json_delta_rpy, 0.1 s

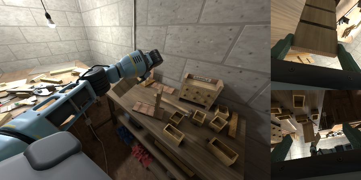R 471 -378 1098, 6 73 -68, -100 9 0, 110. L 668 350 1046, 7 68 -73, -11 73 67, 93. Base. Head 31 35. Camera 189 46 1330, 71 42 -57, 51 -86 0

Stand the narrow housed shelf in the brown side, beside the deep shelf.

{"left": {"position": {"x": -1.4, "y": -4.0, "z": 3.4}, "rotation": {"roll": -1.1, "pitch": -2.4, "yaw": 3.1}, "grip": 0.75}}
